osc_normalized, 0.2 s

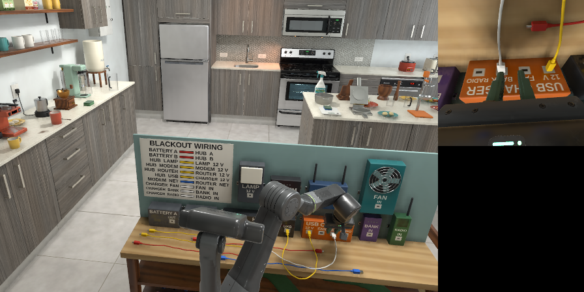R 553 -430 86, 48 4 -88, -7 100 0, 23. Base. Camera -668 -74 983, 91 11 -40, 13 -99 2

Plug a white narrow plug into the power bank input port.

[-0.035, 0.257, 0.023, -0.004, -0.016, 0.220, 0.58, 0.000, 0.000, 0.000]
